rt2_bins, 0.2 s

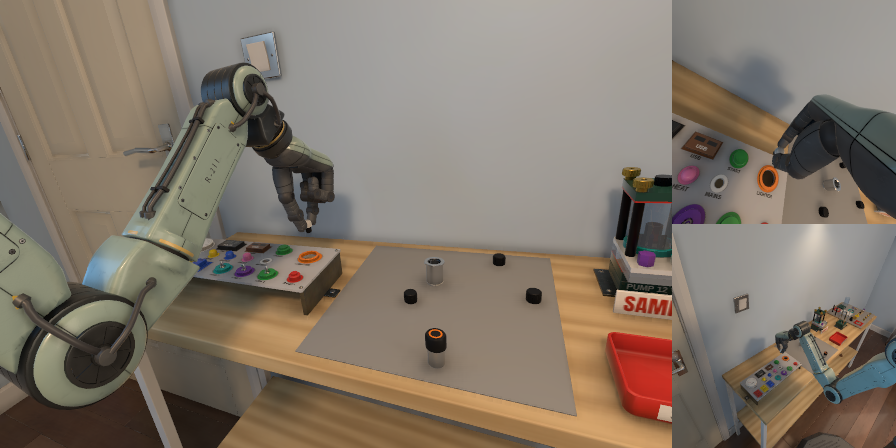R 592 192 112, 0 -1 -100, 96 26 0, 3, tips 20 39 148, 22 69 150, 8 54 76, -13 52 68. Camera 244 -344 333, 57 74 -35, 76 -64 -12

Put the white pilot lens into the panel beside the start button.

0 112 134 128 128 128 156 255 128 128 128 128 128 128 128 128 128 128 128 128
